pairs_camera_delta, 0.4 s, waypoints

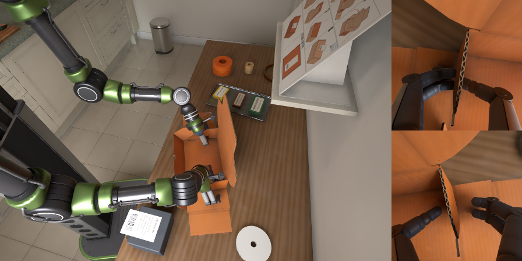R 75 221 829, 49 49 72, 3 81 -58, 50, tips 0 -34 131, 12 33 132, -12 33 133. L 55 34 980, 44 51 74, 12 78 -61, 0, tips 0 6 126, 12 -8 129, -12 -9 129. Base. Camera 812, -4 -60 -80

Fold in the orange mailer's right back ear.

R: position x=+0 y=-1 z=+6 rotation rx=-0.4 ry=-0.3 rz=+0.2 grip=-10 thumb thumb_x=+0 thumb_y=+6 thumb_z=-2 index index_x=+0 index_y=-6 index_z=-1 middle middle_x=+0 middle_y=-6 middle_z=-2 | L: position x=+0 y=+6 z=+7 rotation rx=-0.4 ry=-0.3 rz=+0.2 grip=+1 thumb thumb_x=+0 thumb_y=-9 thumb_z=-4 index index_x=+0 index_y=+8 index_z=-4 middle middle_x=+0 middle_y=+9 middle_z=-3 | base forward=+0 left=+0 turn_left=+0.0
